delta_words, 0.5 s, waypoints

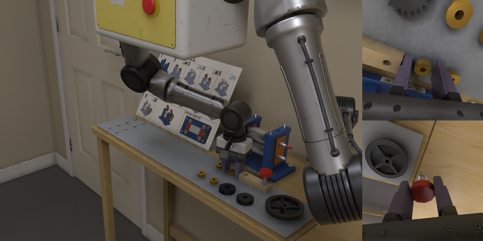R 348 529 872, 0 100 1, 95 0 -32, 34. L 159 638 1103, 0 100 0, -83 0 55, 33. Base. Camera 668, 0 40 92, 100 -1 0

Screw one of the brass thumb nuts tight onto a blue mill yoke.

R right 0 close 34 L down 5 tipaway 0 close 33 B500500500
